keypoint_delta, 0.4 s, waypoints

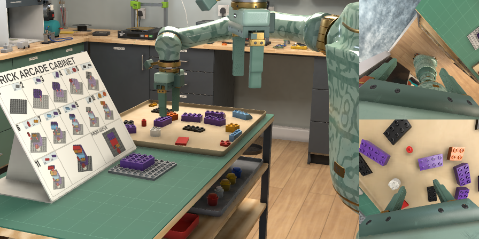R -27 433 1783, 1 100 -1, 46 0 89, 70. L 123 193 1072, 0 100 0, -15 0 99, 110. Base. Camera 499, 0 25 97, 100 -1 0

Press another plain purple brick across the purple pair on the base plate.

R479514556501501502502499502 L499500500 B500500500
